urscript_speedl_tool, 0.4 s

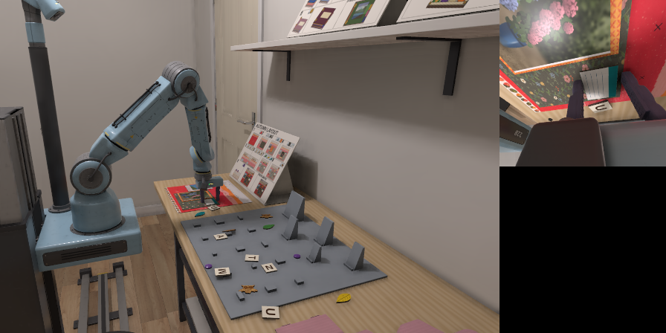R -182 524 1334, 0 100 -1, 93 0 38, 52. Base. Camera 541, 0 28 96, 100 0 0

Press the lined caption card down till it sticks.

speedl(in_tool([-0.005, 0.008, -0.015, 0.00, 0.00, 0.00]), a=5)
rq_move(213)
set_base([0.000, 0.000, 0.000])
